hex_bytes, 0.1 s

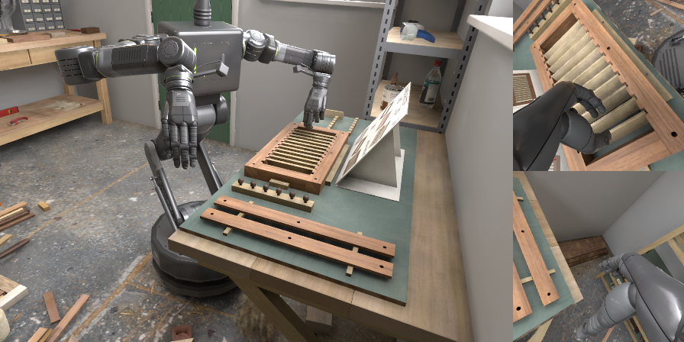R -140 346 735, 0 100 0, 20 0 -98, 96, tips 15 -12 123, 21 106 124, 4 106 125, -13 107 122, -28 104 102. L 235 454 1277, 13 94 30, 38 -33 86, 29, tips 15 -25 124, 24 -68 125, 6 -69 125, -10 -40 66, -22 -40 59. Base. Camera 1333, 2 47 88, 100 -5 0

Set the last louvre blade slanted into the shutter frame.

80080080080080080000080080080080080080080080080080080080080080080080C920860849801800B38800800800800800800800800800800800800800800800800800800
